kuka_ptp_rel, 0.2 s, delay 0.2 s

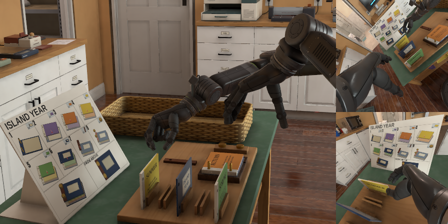R joints 80 34 -87 83 57 -32 87, 636 -36 139, 10 70 -71, 99 -13 0, 22, tips 15 29 124, 24 65 125, 6 66 125, -10 41 66, -21 39 60. L joints 111 70 -77 133 -92 82 -132, 370 218 302, 0 0 -100, -95 31 0, 96, tips 15 12 123, 21 -106 124, 4 -106 125, -13 -107 122, -28 -104 102. Torso joints 278. Base. Camera 390 1337 667, 15 -94 -29, -99 -15 -3

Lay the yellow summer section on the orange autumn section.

R: PTP_REL {A1 -1.15, A2 -1.48, A3 0.30, A4 -1.02, A5 -2.23, A6 0.02, A7 1.50}
R: GRIP(15.8)
R: SET_thumb({thumb_x -0.1, thumb_y 3.4, thumb_z -0.5})
R: SET_index({index_x 0.0, index_y -0.9, index_z 0.0})
R: SET_middle({middle_x 0.0, middle_y -1.8, middle_z 0.3})
L: PTP_REL {A1 -0.03, A2 -0.02, A3 -0.02, A4 -0.05, A5 -0.02, A6 -0.02, A7 -0.04}
